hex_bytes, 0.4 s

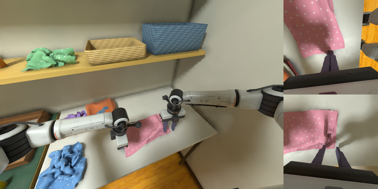R 171 555 318, 3 100 -7, 98 -2 21, 44. L -121 572 223, -13 99 -4, 34 0 -94, 2. Base. Head -12 40. Camera 1377, 0 64 77, 100 0 0

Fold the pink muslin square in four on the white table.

7EF7EF8018117DE666A7F800800800800800800F7E800800800800800
